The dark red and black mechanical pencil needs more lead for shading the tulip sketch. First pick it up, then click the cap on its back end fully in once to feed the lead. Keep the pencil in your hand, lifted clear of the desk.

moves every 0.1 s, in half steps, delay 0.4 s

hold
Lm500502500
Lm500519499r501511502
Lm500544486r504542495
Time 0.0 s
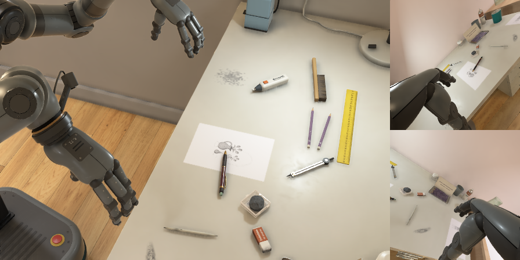C547 R462672373499600500585500447096t517487622i529606624m506607625r482607621e370646337 L490686500500600500415500553096t517513622i529394623m506393625r482393621e416702548

Li500501500m500555464r505563468
Lm500541457r504551450
Lr501524457
hold
Lm500502494r500501493
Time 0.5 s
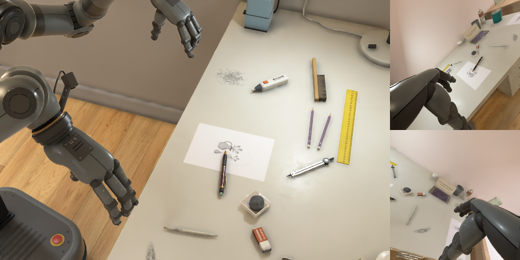C547 R462672373499600500585500447096t517487622i529606624m506607625r482607621e370646337 L490686500500600500415500553086t517513622i529394624m506427617r485423620e416702548

Li500501501m500500495r500499494
L502502495t500494502i499511502r500499496
L506504489500496500500t500489502i498517500
L512510477500492500500t500488501
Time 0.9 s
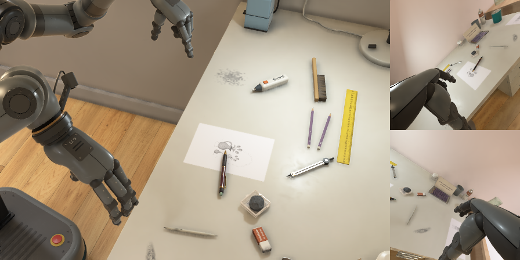C547 R462672373499600500585500447096t517487622i529606624m506607625r482607621e370646337 L490686500500600500415500553071t517513622i529395624m506456579r487461572e416702548

L518516461500490500500t500489499i499510492
L526522449500486500500t500491494i499510486
L530526440500482500500t500488487i499510486
L532530435499482498500t500488486i499510492
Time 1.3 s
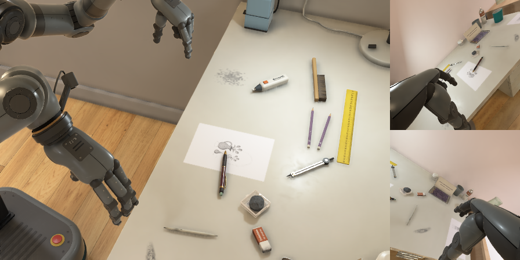C547 R462672373499600500585500447096t517487622i529606624m506607625r482607621e370646337 L491687499500600500414500552056t517505624i528409625m506456575r487460567e417701548

L532530435499482498500t500489489i499510497
L531530436499482498500t500490495i499505500
L531532436499482498500t500490498i499505500
L532532435499482498500t500496500i500504500
